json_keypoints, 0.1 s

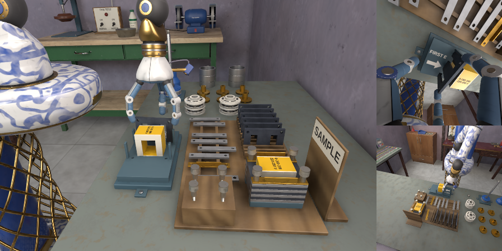R 402 -12 83, -2 -16 -99, -8 -98 17, 99, tips 0 -54 147, 54 27 147, -53 26 147. Base. Camera 541 -579 355, -9 88 -47, 100 8 -3
{"arm": {"points": [404.7, 7.7, 200.9, 406.6, 46.7, 72.7, 396.9, -70.7, 92.4], "thumb": [0.0, -53.5, 147.3], "index": [53.7, 26.9, 147.0], "middle": [-53.5, 26.0, 147.0]}, "base": [0.0, 0.0, 0.000]}

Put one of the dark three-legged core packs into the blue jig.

{"arm": {"points": [402.0, 1.5, 201.3, 401.7, 33.2, 74.4, 398.5, -69.8, 91.6], "thumb": [0.0, -53.4, 147.3], "index": [42.7, 24.9, 147.2], "middle": [-41.6, 24.8, 147.1]}, "base": [-0.1, -0.1, 0.000]}
